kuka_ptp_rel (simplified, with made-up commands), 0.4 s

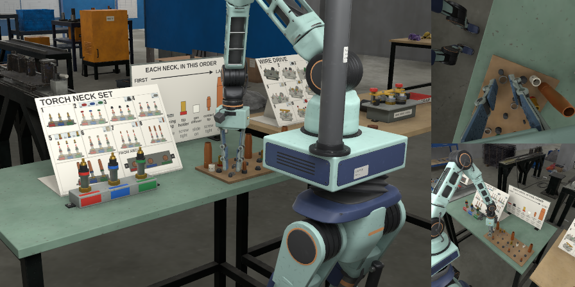R joints -13 41 -19 121 33 23 22, 433 -24 47, 0 0 -100, 81 58 0, 29. Torso joints 431. Base. Camera -822 1045 586, 75 -60 -28, -62 -78 0

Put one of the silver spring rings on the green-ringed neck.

PTP_REL {A1 1.23, A2 1.69, A3 1.49, A4 -0.39, A5 0.88, A6 -1.58, A7 -0.86}
